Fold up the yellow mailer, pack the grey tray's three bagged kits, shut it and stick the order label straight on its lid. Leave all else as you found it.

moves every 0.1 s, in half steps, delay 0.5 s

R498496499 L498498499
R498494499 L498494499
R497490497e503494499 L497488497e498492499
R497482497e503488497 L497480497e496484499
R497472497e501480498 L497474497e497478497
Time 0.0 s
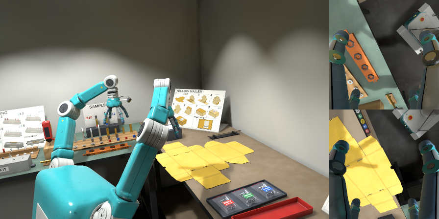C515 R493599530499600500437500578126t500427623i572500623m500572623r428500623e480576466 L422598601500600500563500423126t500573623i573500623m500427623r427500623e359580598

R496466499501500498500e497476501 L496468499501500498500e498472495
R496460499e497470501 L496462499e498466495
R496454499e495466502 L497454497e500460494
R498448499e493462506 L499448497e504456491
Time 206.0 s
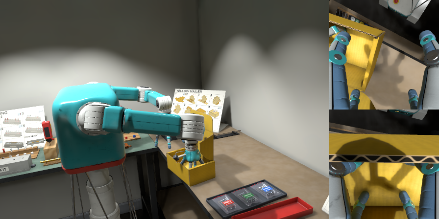C515 R520654531500600501532499595080t500453623i547500623m500546623r454500623e514572465 L493626568507599485400507497126t500573623i572500624m500427623r427500623e459574643

Rm500504500
hold
hold
Rr496500501
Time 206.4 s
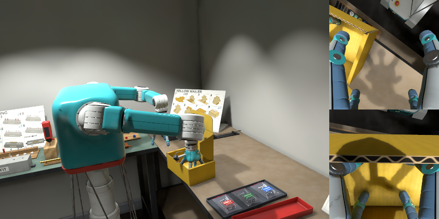C515 R520654531500600501532499595080t500453623i547500623m500546623r454500623e514572465 L490625571507599484401505488126t500573623i572500623m500427623r427500623e456574646

hold
hold
Rm500504500
hold
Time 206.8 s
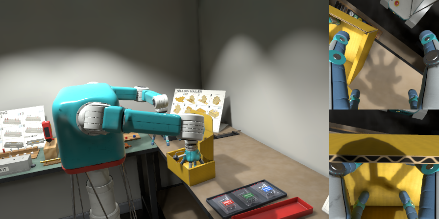C515 R520654531500600501532499595080t500453623i547500623m500546623r454500623e514572465 L490625571507599484401505488126t500573623i572500623m500427623r427500623e457574646

hold
L514500545492488499500
Rr495500500 L527500588485476500500
L532500608482470501500
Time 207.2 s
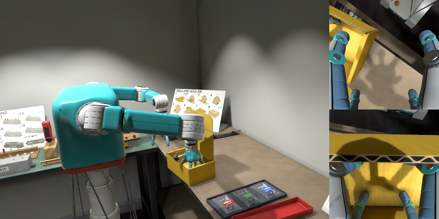C515 R520654531500600500532499595080t500453623i547500623m500546623r454500623e514572465 L490625571507599485401505488126t500573623i572500623m500427623r427500623e457574646

L534498604482470501500
L535498600483470500500
Rm500501501 L539500596485472500500
L554500569491482501500
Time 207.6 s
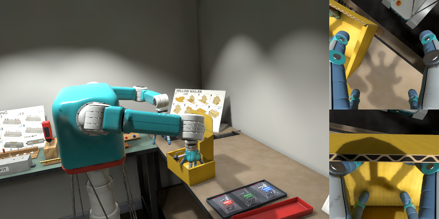C515 R521654531501600500532500595082t500453623i547500623m500549623r454500623e514572465 L493626580509598480402505480126t500573623i572500623m500427623r427500623e450574653

Rm500500501r495500501 L567500538
L554498494
L528498462e536500476
L485502451e512500492
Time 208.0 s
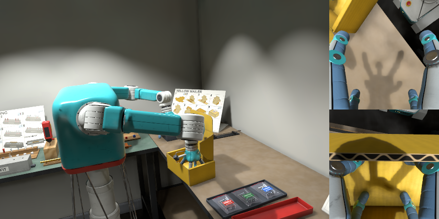C515 R521654531500600501532499595082t500453623i547500623m500548623r453500623e514572465 L501625602514594470409500458126t500573623i572500623m500427623r427500623e436574663

Rm500499500 L451506455e489504506
L436510455e481512510
L439512447i501500500e490512504
L460508434
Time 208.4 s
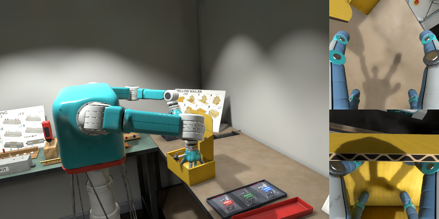C515 R521654531500600501532499595082t500453623i547500623m500548623r453500623e514572465 L511625601515594469410499456126t500573623i572500623m500427623r427500623e443574659

Rm500498500 L489498426
L523488427
Ri500500502 L548484433i502500499
L568486450
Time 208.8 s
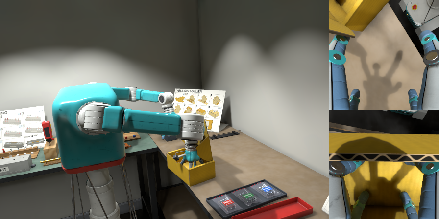C515 R521654531500600501532499595082t500453623i547500623m500548623r453500623e514572465 L499627592515594469411500455126t500573623i572500623m500427623r427500623e440576660

Rm500497501 L578492467i504500498
Rm500498500 L586498485
Ri501500501m500498500 L583502497i505500497
L555502503i505500498
